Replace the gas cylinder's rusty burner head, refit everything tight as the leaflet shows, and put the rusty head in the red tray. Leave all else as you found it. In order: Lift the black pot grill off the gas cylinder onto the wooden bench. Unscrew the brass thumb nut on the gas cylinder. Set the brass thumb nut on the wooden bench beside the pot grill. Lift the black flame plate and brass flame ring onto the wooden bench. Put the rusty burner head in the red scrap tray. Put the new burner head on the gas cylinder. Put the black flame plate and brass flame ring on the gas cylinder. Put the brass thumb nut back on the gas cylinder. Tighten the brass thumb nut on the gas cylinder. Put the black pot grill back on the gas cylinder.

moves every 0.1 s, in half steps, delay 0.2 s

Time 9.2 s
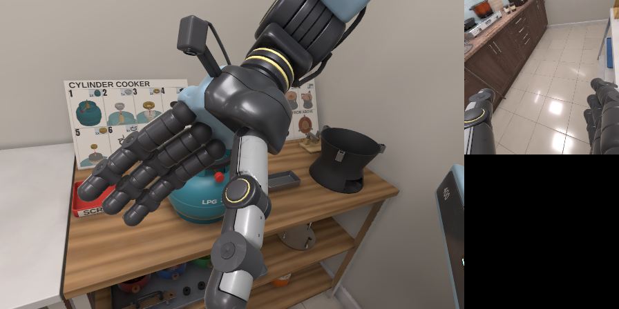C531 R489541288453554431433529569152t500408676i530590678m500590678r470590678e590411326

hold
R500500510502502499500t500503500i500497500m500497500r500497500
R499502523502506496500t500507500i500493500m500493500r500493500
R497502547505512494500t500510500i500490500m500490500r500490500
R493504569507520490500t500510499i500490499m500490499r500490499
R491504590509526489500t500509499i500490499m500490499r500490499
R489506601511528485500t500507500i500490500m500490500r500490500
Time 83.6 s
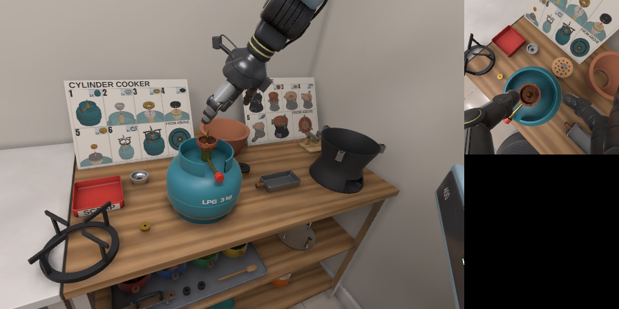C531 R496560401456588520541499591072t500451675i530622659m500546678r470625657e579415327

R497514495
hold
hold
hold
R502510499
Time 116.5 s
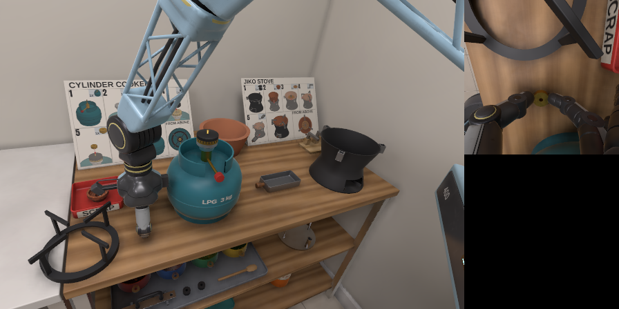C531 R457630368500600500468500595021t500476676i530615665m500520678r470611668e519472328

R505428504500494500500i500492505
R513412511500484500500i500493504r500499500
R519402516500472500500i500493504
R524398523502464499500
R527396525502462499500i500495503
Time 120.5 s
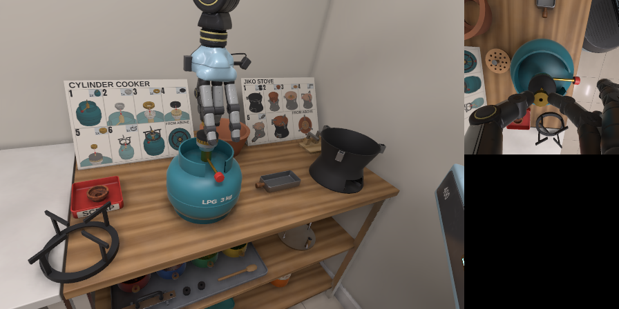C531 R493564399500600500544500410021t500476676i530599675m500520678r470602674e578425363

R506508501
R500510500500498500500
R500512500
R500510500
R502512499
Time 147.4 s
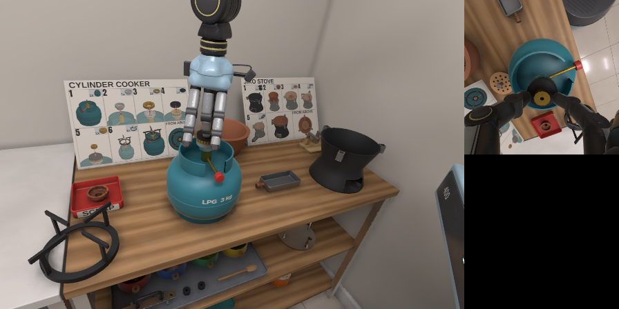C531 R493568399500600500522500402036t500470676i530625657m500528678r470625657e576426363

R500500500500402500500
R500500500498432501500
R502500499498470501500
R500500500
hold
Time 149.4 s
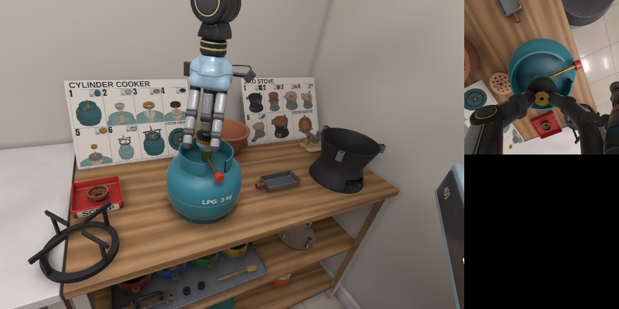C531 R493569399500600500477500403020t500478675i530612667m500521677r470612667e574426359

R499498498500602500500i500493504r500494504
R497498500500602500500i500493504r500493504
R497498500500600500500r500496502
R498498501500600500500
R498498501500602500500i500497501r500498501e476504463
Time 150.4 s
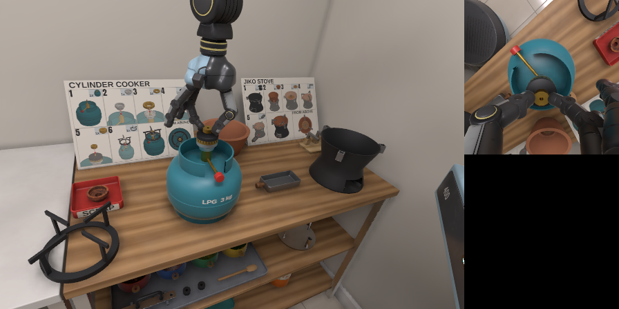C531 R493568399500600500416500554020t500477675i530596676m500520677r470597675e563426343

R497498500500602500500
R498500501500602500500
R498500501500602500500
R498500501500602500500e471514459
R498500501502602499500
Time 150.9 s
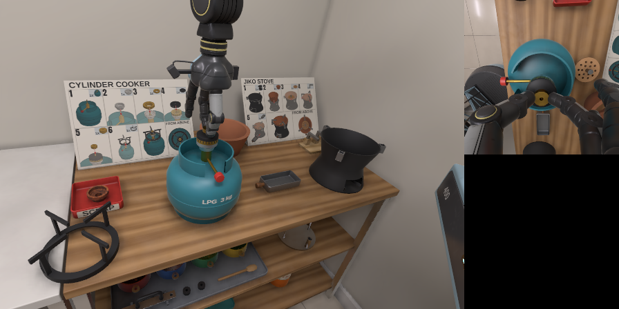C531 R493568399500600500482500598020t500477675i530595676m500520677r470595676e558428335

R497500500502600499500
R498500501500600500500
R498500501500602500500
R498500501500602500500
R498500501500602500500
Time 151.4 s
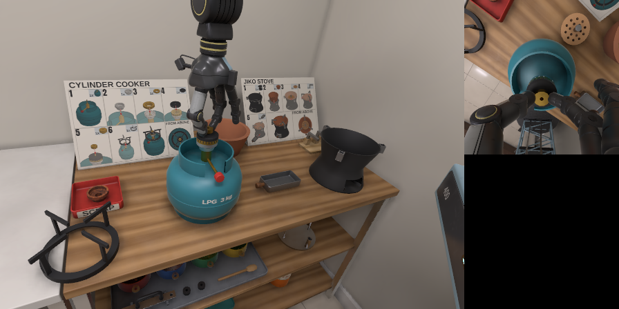C531 R493568399500600500566500575020t500478675i530595676m500520678r470595676e551432324

R498500501499602498500
R498500501499602498500
R498500501500600500500e466530456
R501500502502600499500
R501500502502576499500
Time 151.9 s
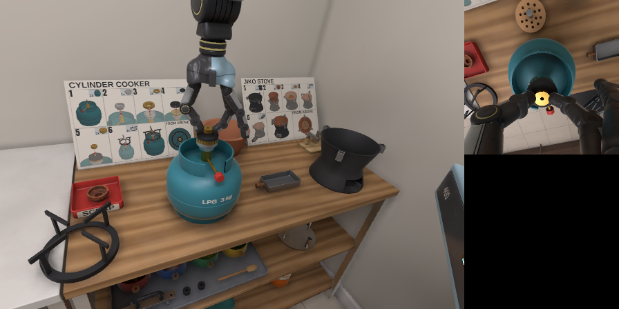C531 R493568399500600500599500486020t500478675i530595676m500521678r470595676e544438315

R500500503500538500500
hold
hold
R500500500500500500500
hold
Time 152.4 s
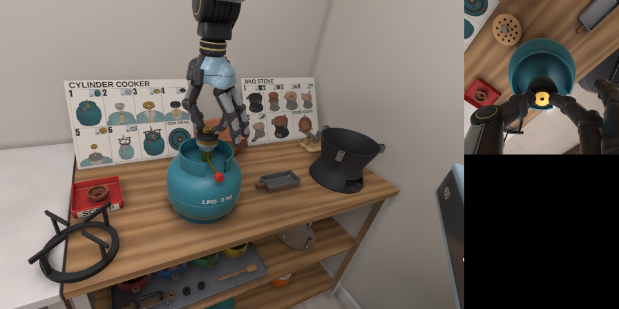C531 R493568399500600500592500460020t500478675i530595676m500521678r470595676e540441311

hold
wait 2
R500500500500496500500t500509497m500484494
R501500502500494500500t500501500m500498500
R501500502500492500500t500499500m500501500
R500500500500494500500
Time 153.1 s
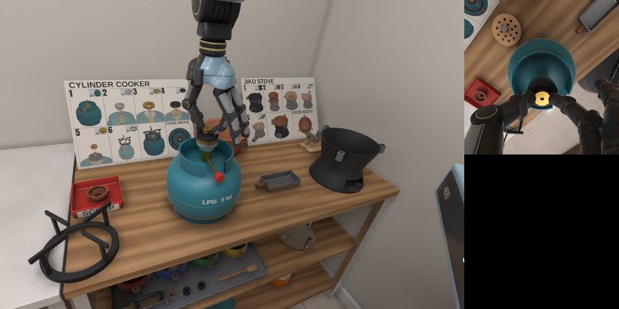C531 R493568399500600500593500462021t500478675i530595676m500522678r470595676e540441311

R500500500500494500500t500499500
R500500500500488500500m500500499
R500500500500456500500t500496500m500503500
R500500500500422500500t500492500i500515492m500506500r500514493
R501500502500404500500i500520489m500506500r500520489
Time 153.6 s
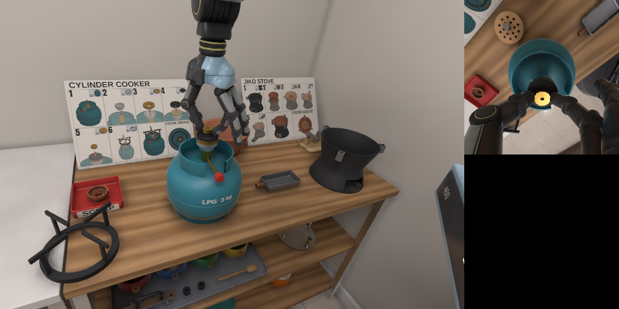C531 R493568399500600500596500470025t500476676i530595676m500524678r470595676e542440312

R501500502500400500500t500496500i500523486r500522486
R500500500498400501500i500515489m500501500r500515489
R500498500498400501500i500510492m500499500r500510492
R500498500500400503500i500506495r500506495
R502498499501400502500r500504497e525482531
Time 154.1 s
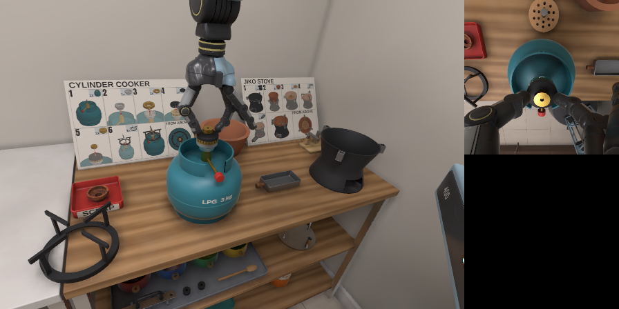C531 R493568399501600500580500560037t500469676i530621660m500530678r470621660e549433323

R502498499500400500500i500501499
R500500500500400500500r500501499
R498500501500400500500
R501500502498400501500i500502498
R500498500498400501500
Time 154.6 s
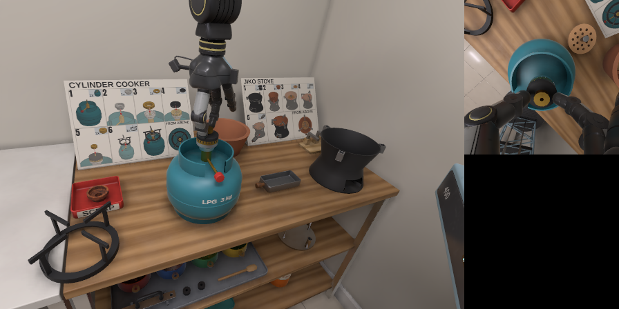C531 R493568399500600500512499599037t500469676i530623659m500529678r470624657e556429331

R500498500500400500500
R502500499500400500500i500503497
R502500499500402500500
R501500502500402500500
R500498500500400500500e518496529
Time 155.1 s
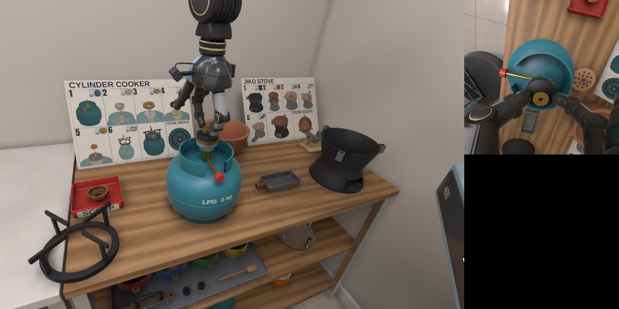C531 R493569399500600500424500565037t500469676i530622659m500529678r470624657e562427341

R500500500500400500500
R500500500498400501500
R501500502498400501500
R500500500500400500500
R500500500500400500500
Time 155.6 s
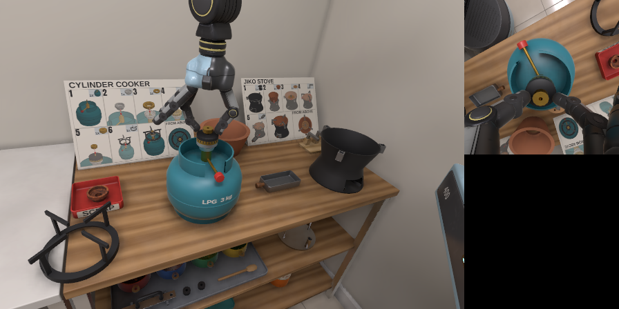C531 R493569399500600500401500490037t500469676i530622659m500529678r470625657e567426349

R500500500500402500500
R501500502500402500500
R502500499500400500500e516502526
R499500498500400500500
R500500500500400500500
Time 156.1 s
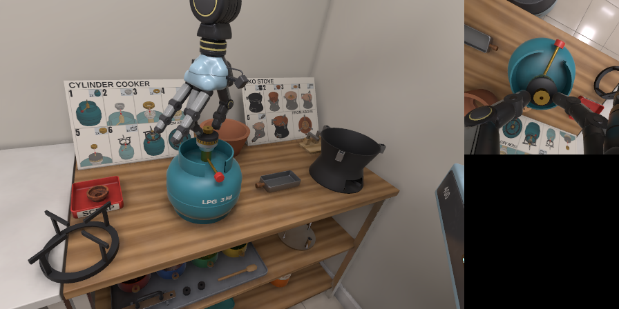C531 R493569399500600500454500411037t500469676i530622659m500529678r470625657e572426357

R501500502500400500500
R501500502500410500500
R500500500500444500500
hold
hold
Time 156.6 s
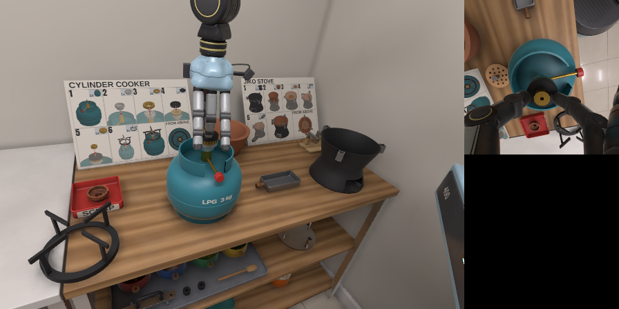C531 R493569399500600500529500404037t500469676i530622659m500529678r470625657e576427364

Ri500503498
R500498500500504500500t500503500m500496500
R500498500500506500500t500507500m500493500
R500498500498508501500t500510500m500490500
R500498500498508501500t500503500m500495499
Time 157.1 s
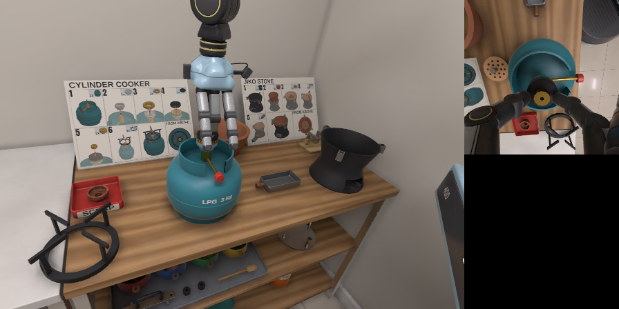C531 R493569399500600500528500404031t500471676i530624657m500526678r470625657e576427364

R501498502500508500500t500513496i500495504m500480492r500495504
R500500500500514500500t500524489i500493506m500463480r500493506
R500500500500544500500t500532484i500492506m500452471r500492506
R500498500500578500500i500492506m500454472r500492506
R500498500500596500500i500492506m500453472r500492506
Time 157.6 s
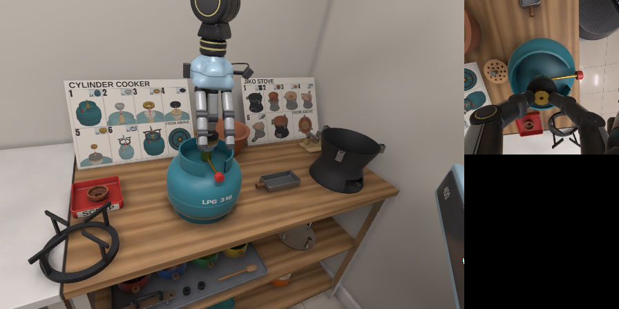C531 R493569399500600500518500402019t500478675i530619661m500520677r470620661e576427363

R500498500500600500500i500492505r500492505
R500498500500600500500i500492505r500492505
R500498500499602498500t500531485i500492505r500492505
R500498500499602498500i500492505r500492505
R499498498500600500500i500492505r500492505e476500460
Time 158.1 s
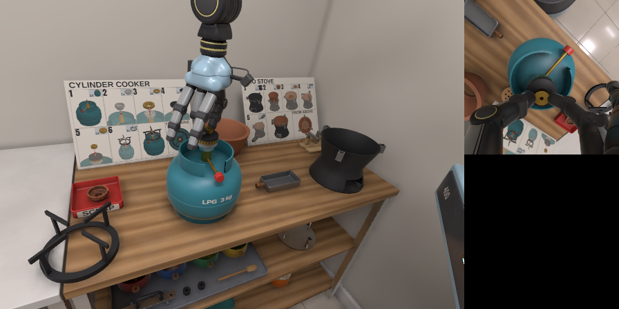C531 R493569399500600500431499428019t500478675i530606670m500520677r470606670e571426355

R499498498502600499500i500491504r500492504
R499498498502600499500
R499498498499600498500
R499498498500578500500i500499501r500498501
R499498498500540500500
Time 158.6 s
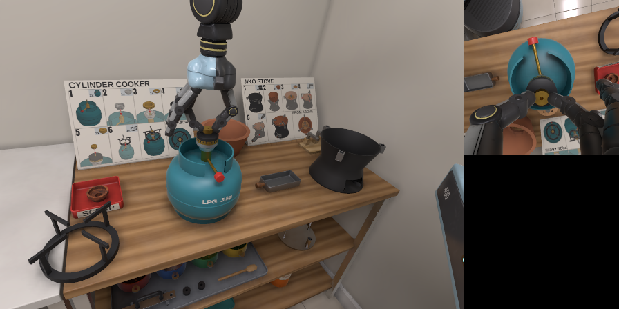C531 R493569399500600500400500509019t500478675i530595676m500520677r470596676e565426346

hold
R497498500500500500500
hold
hold
R499498498500532500500
R499498498500566500500
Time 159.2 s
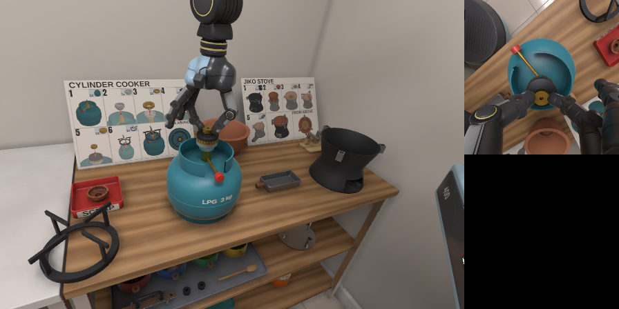C531 R493569399500600500404500528019t500478675i530595676m500520677r470595676e564426345

R496498498500584500500
R497498500500586500500
R497498500500586500500
R497498500500586500500
R497498500500588500500
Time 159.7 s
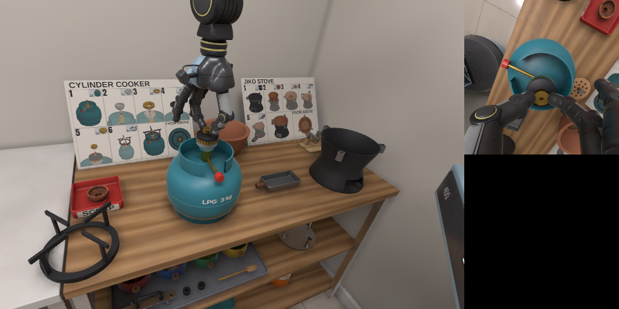C531 R493569399500600500437500577019t500478675i530595676m500520677r470595676e561427338

R497498500500584500500e476510466
R496498501500570500500
R496498501500554500500
R496498501500546500500
R496498501500544500500
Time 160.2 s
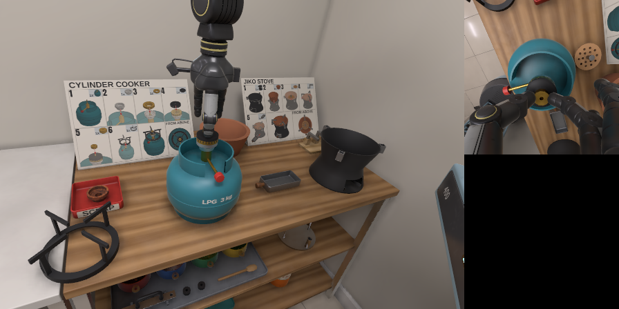C531 R493568399500600500501500600019t500478675i530595676m500520677r470595676e556429331

R496498501500542500500
R496498501500542500500
R496498501500544500500
R496498501500544500500
R496498501500544500500
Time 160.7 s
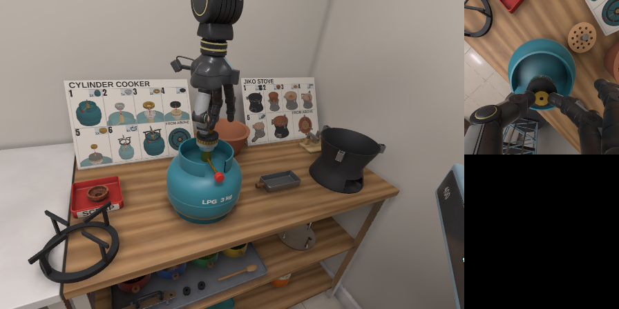C531 R493568399500600500543500590019t500478675i530595676m500520677r470595676e553431328

R497498502500544500500
R497498502500546500500
R497498502500546500500
R497498502500544500500
R497498502500542500500
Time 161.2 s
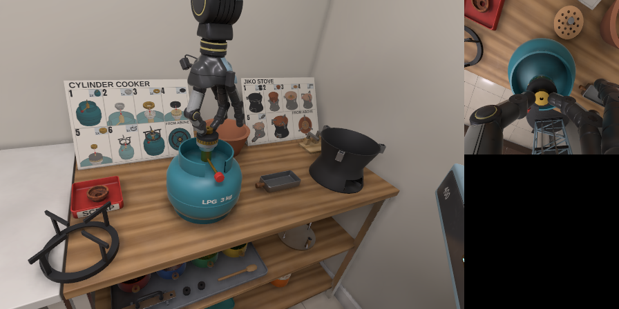C531 R493568399500600500574500567019t500478675i530595676m500520677r470595676e550432324

R497498502500534500500
R497498502500524500500
R497498502500518500500
R497498502500516500500
R500500500500496500500
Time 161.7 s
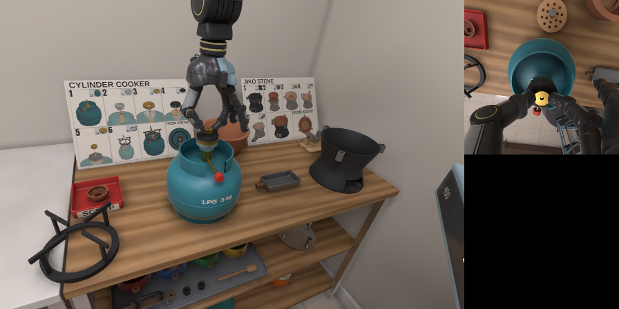C531 R493568399500600500588500547019t500478675i530595676m500521677r470595676e548434321

hold
hold
R500500500500500500500
hold
R500500500500506500500
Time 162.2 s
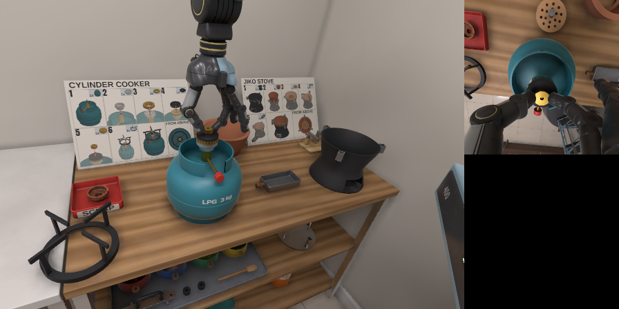C531 R493568399500600500588500548019t500478675i530595676m500521677r470595676e548434321

R500500500500516500500
R500500500500522500500
R500500500500526500500
R500500500500522500500
R500500500500514500500
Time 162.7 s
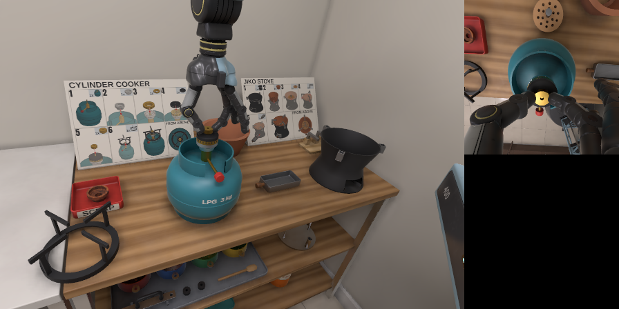C531 R493568399500600500593500538019t500478675i530595676m500521677r470595676e548434320

R500500500500500500500
hold
hold
hold
hold
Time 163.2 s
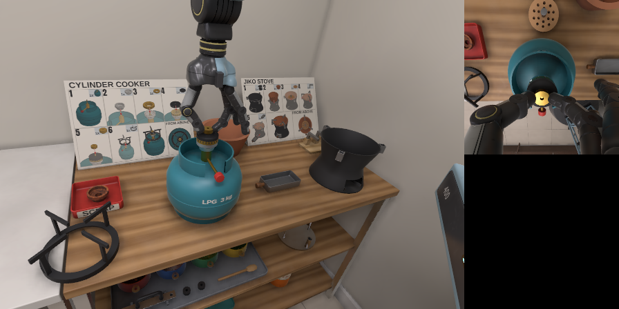C531 R493568399500600500593500536020t500478675i530594676m500521677r470595676e548434320

Rt500526487m500457476
Rt500524490i500499500m500463482r500499500
Rt500503503i500498501m500490499r500498501
Rt500467510i500497501m500526508r500497501
Rt500438503i500497501m500562502r500497501
Rt500440499m500564499r500497501
Rt500456493
Rt500479494m500520494
Rt500489495
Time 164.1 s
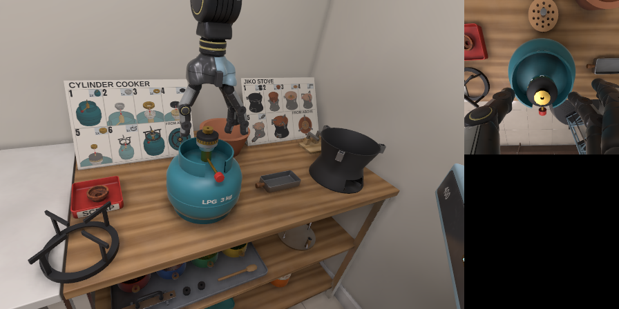C531 R493569399500600500594500535131t500424681i530591678m500578682r470591678e547435319

Rt500494497i500499500m500503498r500499500
R500490500t500500498i500495500m500497499r500495500
R500476500t500505499i500492500m500492500r500492500
R488456494501498502500t500509499i500490500m500490500r500491500
R471440484501494502500t500510500i500490500m500490500r500490500
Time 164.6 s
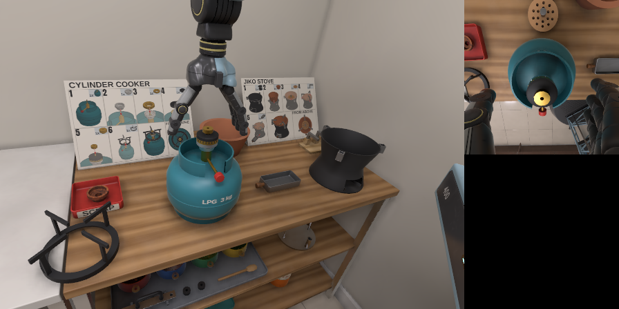C531 R493567399500600500594500535152t500411676i530587678m500586678r470587678e548434319

R446436470504490502500t500510500i500490500m500490500r500490500
R426442459506484505500t500508500i500490500m500490500r500490500
R412450450507482507500t500507500i500490500m500489500r500490500
R409452449507482507500t500506500i500489500m500489500r500489500
R407460449507482507500t500507500i500489500m500489500r500489500
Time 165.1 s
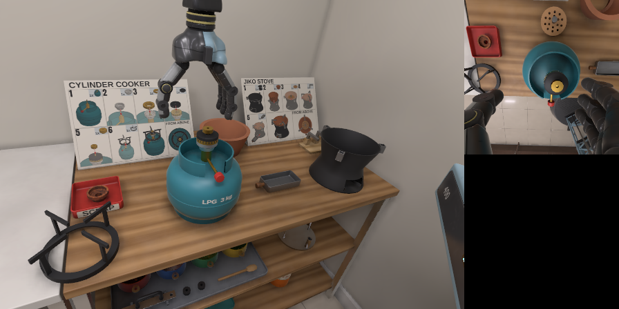C531 R478552391496600504590502544120t500425676i530569678m500568678r470569678e552431313

R404470448507480507500t500508499i500489500m500489500r500489500
R403488447507478507500t500508499i500489500m500489500r500489500
R403506447509478509500t500509499i500488500m500488500r500488500
R408530448509478509500t500509500i500488500m500488500r500488500
R415552453509478509500t500510500i500488500m500488500r500488500e461540476
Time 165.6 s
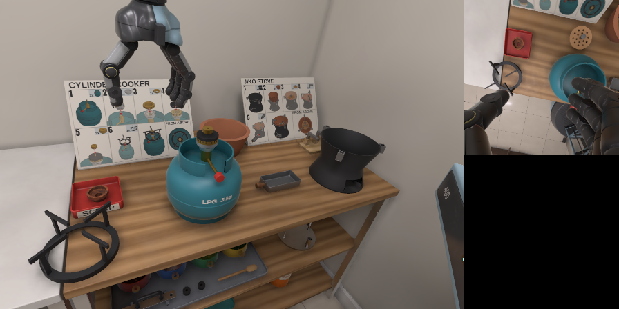C531 R454546378490599510580502559092t500436676i530552678m500551678r470552678e547435307

R423570457507478510500t500511500i500489500m500489500r500489500e459544480
R432582463507480510500t500511500i500489500m500489500r500489500
R438590465507482510500t500510500i500488500m500488500r500488500
R441594466507482510500t500511500i500488500m500488500r500488500
R441594466507482510500t500511500i500495500m500495500r500495500
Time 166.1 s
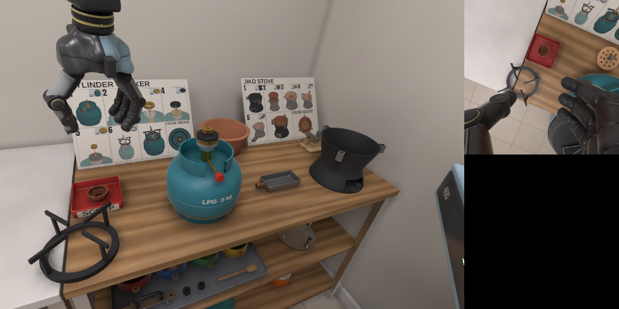C531 R434563367482597514568502573060t500450676i530535678m500534678r470535678e536447302

R442592468507482510500t500512500i500495500m500496500r500495500
R442592468509482509500t500512500i500497500m500498500r500497500
R441592469509482509500t500512500r500497500
R445590471506482508500t500504499i500497499m500497499r500497499
R450584474506484508500t500513496i500491498m500491498r500491498
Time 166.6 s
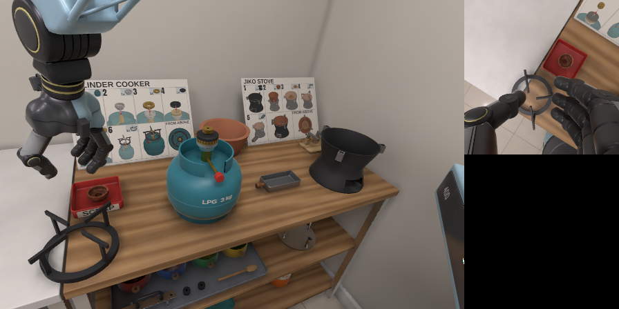C531 R418587359474595517555500583037t500467676i530526678m500526678r470526678e525462301

R466568483505488507500t500502500i500499500m500500501r500499500
R482552488t500503500i500500501m500500501r500499500
R494530499t500499502i500504501m500504501r500504501
hold
R501502502
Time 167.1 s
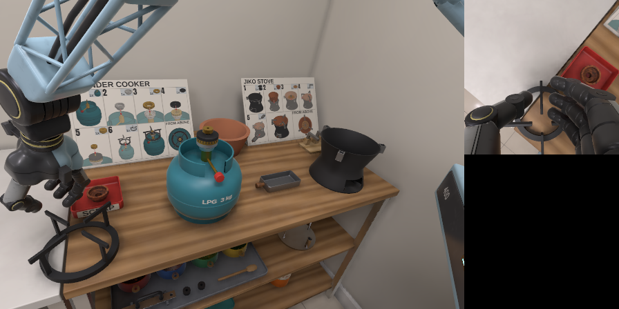C531 R410603355469594517548499588028t500472675i530524678m500524678r470523677e518473301

hold
hold
R500506500
R502518499
R502534499
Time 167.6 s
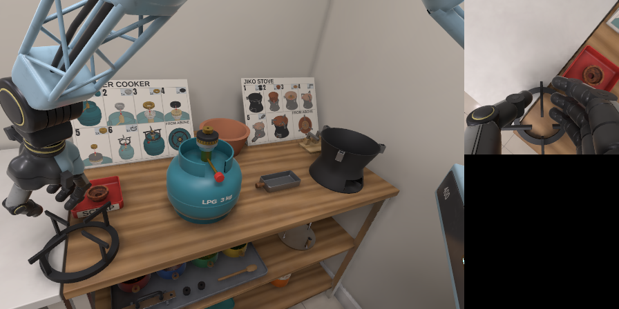C531 R410603355469593517548500588030t500472676i530525678m500525678r470525678e518473302

R501544502
R501544502
R501538502
R502522499
R502510499
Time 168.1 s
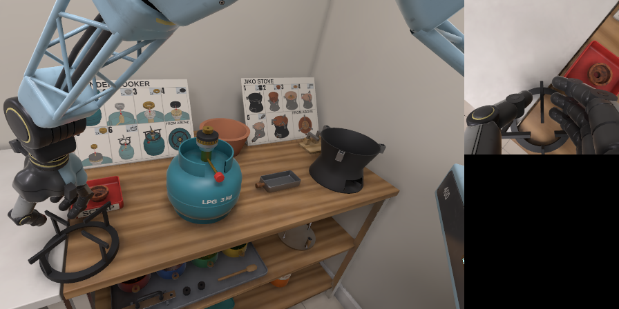C531 R410613355469593517548500588030t500472676i530525678m500525678r470525678e516479303

hold
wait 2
Rt500504500i500496500m500496500r500497500
Rt500505500i500495500m500495500r500495500
Rt500505500i500495500m500495500
Rt500505500i500495500m500495500r500495500
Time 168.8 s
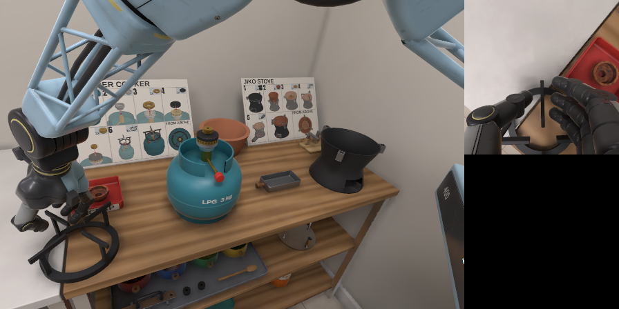C531 R410614354469593517548500588026t500474676i530524678m500524678r470524678e515479303

Rt500505500i500495500m500495500r500495500
Rt500505500i500495500m500495500r500495500
Rt500505500i500495500m500495500r500495500
Rt500505500i500495500m500495500r500495500
Rt500505500i500495500m500495500r500495500
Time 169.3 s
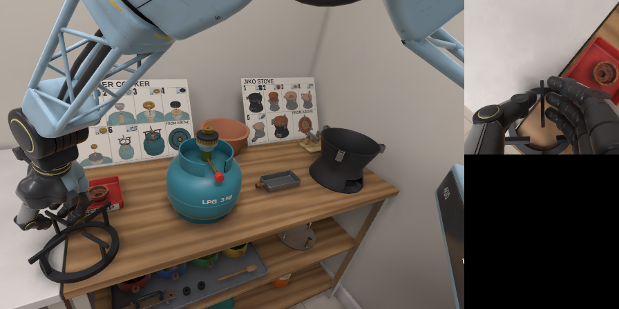C531 R410614354469593517548500588010t500482676i530515678m500515678r470516678e515479303

Rt500505500i500495500m500498500r500495500
Rt500505500i500495500m500500499r500495500
Rt500501500i500499500m500498500r500499500
Rt500513494i500493497m500491497r500493497
Rt500524486i500487493m500484493r500487493
Rt500532480i500482491m500481491r500482491
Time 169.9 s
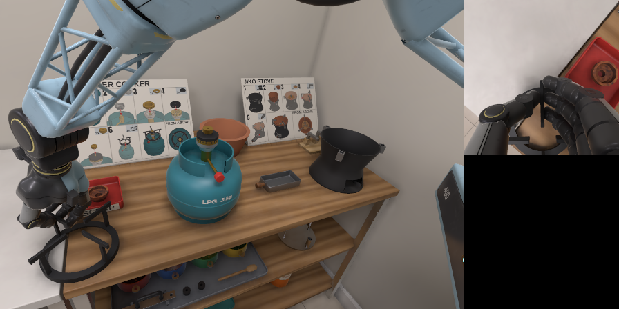C531 R410614355469593517548500588003t500487676i530511679m500513679r470511679e515479303

Rr500484492
R501490502t500530482m500481492
R501478502
R500458500
R500442500
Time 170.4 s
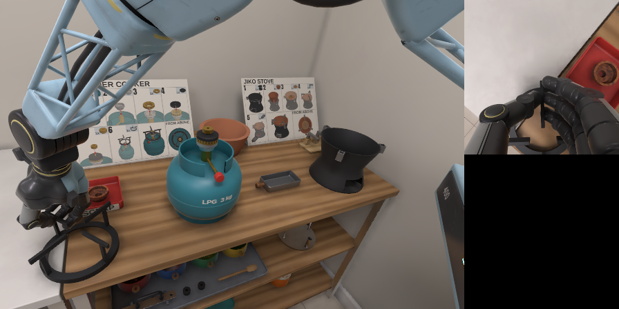C531 R410614355468593517548500588000t500489675i530509677m500511678r470509677e516478303

R500416500
R501400502
R503386500499498498500
R502384499
R500384500499498498500
